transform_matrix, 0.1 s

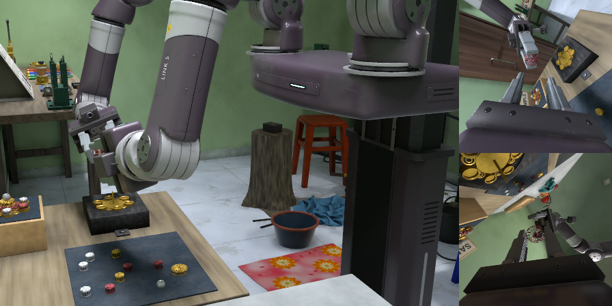R 493 -13 945, 7 99 -15, -93 12 34, 36. L 502 67 945, 20 -94 -28, -20 24 -95, 46. Base. Camera 631 869 1180, -38 -88 -27, -92 40 0
right matrix: -0.352 -0.933 0.073 0.493 -0.115 0.121 0.986 -0.013 -0.929 0.339 -0.150 0.945; gripper: 0.036
left matrix: -0.958 -0.203 0.201 0.502 -0.248 0.244 -0.937 0.067 0.142 -0.948 -0.284 0.945; gripper: 0.046
base: 0.000 0.000 0.000

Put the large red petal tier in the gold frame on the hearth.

right matrix: -0.384 -0.912 0.144 0.491 -0.227 0.245 0.943 -0.016 -0.895 0.329 -0.300 0.938; gripper: 0.033
left matrix: -0.947 -0.154 0.281 0.506 -0.319 0.372 -0.872 0.083 0.030 -0.915 -0.402 0.944
